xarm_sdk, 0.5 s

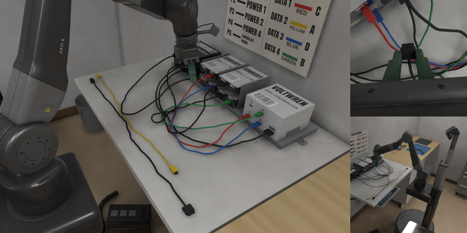R 596 123 127, 15 -8 -99, -43 -90 0, 23. Base. Camera 114 -567 575, 41 69 -59, 86 -51 1
arm.set_servo_cartesian([596.5, 123.4, 127.0, 179.8, -9.8, -25.5])
arm.set_gripper_position(176)
base.move(0.0, 0.0, 0.0)

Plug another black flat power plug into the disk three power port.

arm.set_servo_cartesian([660.5, 195.4, 77.6, 179.9, -9.6, -7.4])
arm.set_gripper_position(0)
base.move(0.1, 0.0, 0.0)
